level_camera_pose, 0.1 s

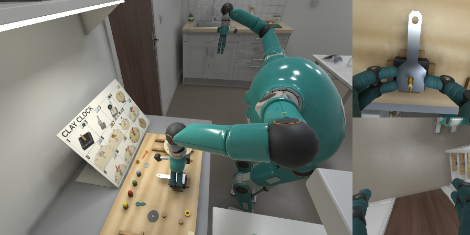R 312 382 1286, 0 100 0, -37 0 -93, 126, tips 0 -75 146, 12 74 147, -12 74 147. L -6 609 409, 0 100 0, 16 0 99, 36, tips 0 27 129, 12 -27 131, -12 -27 131. Base. Camera 645, -2 61 80, 100 3 0
R578595572500600500463500407126t500500500i500500500m500500500 L498652352500600500516500599036t500500500i500500500m500500500 B500500500

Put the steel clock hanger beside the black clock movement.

L498654352500600500516500599021t500494498i500505498m500505498
